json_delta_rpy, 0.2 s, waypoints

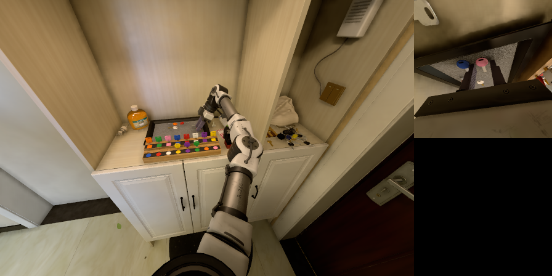R 905 -106 25, 4 51 -86, -100 8 0, 32. Base. Head -12 38. Camera 254 -18 457, 77 -17 -61, -21 -98 0

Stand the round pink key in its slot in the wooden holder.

{"arm": {"position": {"x": 0.0, "y": 0.0, "z": 4.0}, "rotation": {"roll": -0.2, "pitch": 0.0, "yaw": 0.8}, "grip": 0.00}, "base": {"forward": 0.3, "left": 0.1, "turn_left": 0.0}, "head": {"pan": -0.1, "tilt": 0.0}}
